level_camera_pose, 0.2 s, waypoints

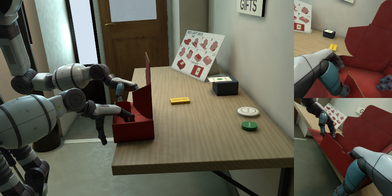R -156 509 942, 21 97 10, 83 -23 51, 103, tips 21 -4 153, 30 119 155, 6 119 154. L -103 479 1153, 21 69 -69, -95 -2 -31, 63, tips 20 -12 153, 30 -96 155, 6 -96 155. Base. Camera 517, -2 36 93, 100 7 0
R461627485521597510583477551103t500500500i500500500m500500500 L474620538521569431405498469063t500500500i500500500m500500500 B500500500

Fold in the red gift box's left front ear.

R461632485513599507584485552103i500499500m500500503 L474617526512574433402497479048t502495500i500512500m500511499
